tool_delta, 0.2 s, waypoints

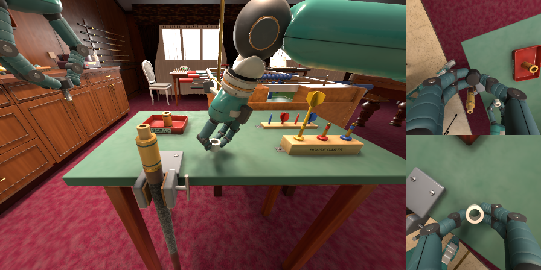R 29 189 291, -21 94 25, 76 0 64, 23, tips 0 -19 144, 12 20 146, -12 21 146. L -242 29 245, 1 100 1, 35 -1 94, 18, tips 0 19 144, 12 -17 145, -12 -15 145. Base. Head -8 30. Camera 231, 0 49 87, 100 0 0

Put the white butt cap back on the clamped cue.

R515500457499500502486t500509497i500493498m500492498 L500500500500501500485t500471486i500527486m500520492 B500500500
